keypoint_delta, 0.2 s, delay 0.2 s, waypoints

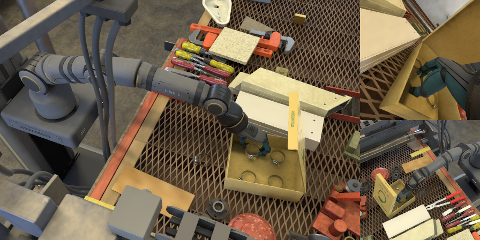R 211 811 497, 7 100 -3, 93 -7 -37, 36, tips 13 15 104, 18 63 105, 4 63 106. Camera 846, 0 80 59, 100 0 0

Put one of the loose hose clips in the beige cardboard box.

R500515501514498493487501504t500508499i500495500m499496499
